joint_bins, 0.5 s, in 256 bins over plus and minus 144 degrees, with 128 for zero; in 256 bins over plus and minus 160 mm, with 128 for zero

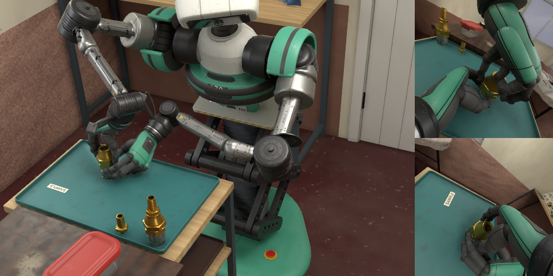R joints 139 25 -123 100 109 -106 165, 488 -170 68, 0 -1 -100, -24 -97 1, 49, tips 13 14 124, 24 77 125, 6 79 126, -10 43 56, -22 42 51. L joints 77 12 -88 116 -3 -88 152, 488 -162 33, 46 -73 -50, -84 -54 1, 33, tips 16 -23 124, 24 -71 125, 6 -71 125, -10 -43 56, -22 -42 51. Torso joints 141. Base. Camera 1493 730 1019, -71 -41 -57, -47 88 -6

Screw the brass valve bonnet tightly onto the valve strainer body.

135 128 127 129 129 128 119 157 129 125 128 128 131 128 128 130 128 128 126 136 128 127 133 128 128 128 128 128 128 128 48 128 129 129 128 128 128 128 128 128 128 128 128 128 128 128 128 128 128 128
